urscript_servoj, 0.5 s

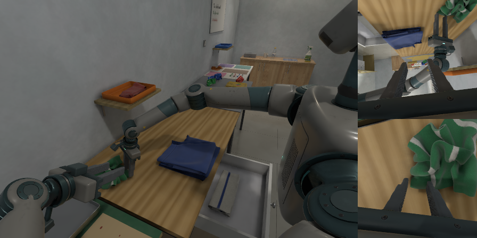R joints 83 10 -110 58 -90 60 -15, 776 -53 790, 16 7 -98, 90 -43 12, 44. L joints 60 54 -53 100 123 -63 -54, 614 169 1060, 6 -88 -46, 100 7 -1, 49. Torso joints 709. Base. Camera 234 476 1479, 38 -79 -48, -91 -43 -1
servoj([1.4573, 0.1769, -1.9122, 1.0126, -1.5642, 1.0408, -0.2572]) # right
rq_move(168) # right
servoj([1.0500, 0.9445, -0.9164, 1.7371, 2.1436, -1.1026, -0.9456]) # left
rq_move(158) # left
set_torso([0.709])
set_base([0.000, 0.000, 0.0000])

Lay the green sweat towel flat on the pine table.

servoj([1.4339, 0.1604, -1.9192, 0.9794, -1.5781, 1.0232, -0.2340]) # right
servoj([1.0392, 0.9112, -0.8892, 1.6688, 2.2137, -1.1729, -1.0403]) # left
set_base([0.000, 0.000, 0.0003])
